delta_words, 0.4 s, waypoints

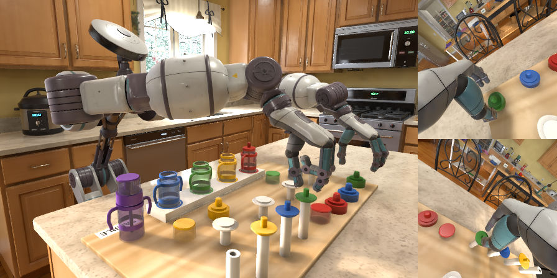R 220 223 590, 0 100 0, 74 0 -68, 8, tips 21 38 153, 23 79 155, 9 54 93. L 508 279 916, 0 100 0, -74 0 67, 80, tips 21 -8 154, 34 -108 155, 9 -108 155. Base. Camera 373, 0 21 98, 100 0 0

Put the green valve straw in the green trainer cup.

R down 13 tipaway 0 close 8t500507500i501492500m500500500 L right 0 open 1t500500500i500500500m500500500 B500500500
